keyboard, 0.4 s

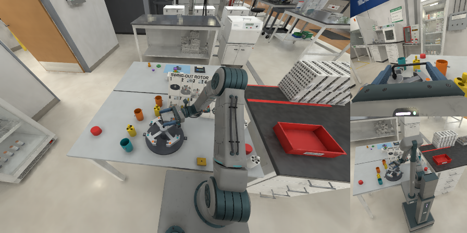R -73 546 447, -95 0 -31, -31 1 95, 93. Base. Head 6 50. Camera 689, 0 77 64, 100 0 0

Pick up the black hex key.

> d6 w1 e8 x10
